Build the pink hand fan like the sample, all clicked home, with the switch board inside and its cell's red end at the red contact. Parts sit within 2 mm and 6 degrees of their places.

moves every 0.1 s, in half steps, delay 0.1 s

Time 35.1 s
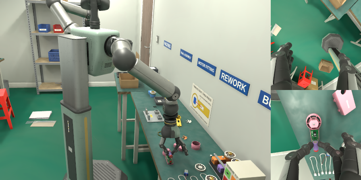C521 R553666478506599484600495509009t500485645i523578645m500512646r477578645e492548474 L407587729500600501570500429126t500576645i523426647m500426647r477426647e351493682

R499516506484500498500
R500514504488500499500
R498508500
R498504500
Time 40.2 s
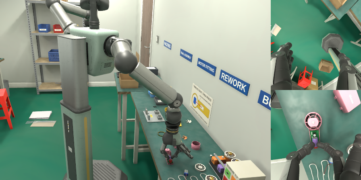C521 R553672475503600500600497507003t500488644i523601630m500509644r477601631e495552474 L406587730500600500570500429126t500576645i523426647m500426647r477426647e351494682

Ri500497502r500499501
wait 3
R498530500
hold
hold
R498520500
R498512500
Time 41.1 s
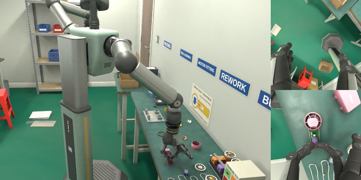C521 R553672475503600500600497507002t500489643i523597634m500509644r477600632e496552474 L406587730500600500570500429126t500576645i523426647m500426647r477426647e351494682

R498502500
R498496500
Rm500494498
hold
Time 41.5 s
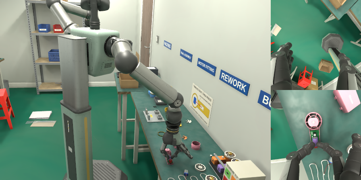C521 R553671475502600500600498507002t500489644i523597634m500509645r477600632e495551474 L407587729500600501570500429126t500576645i523426647m500426647r477426647e351494682

R500500502i500500501
Re496508498
Ri500498501r500499501
Ri500501499
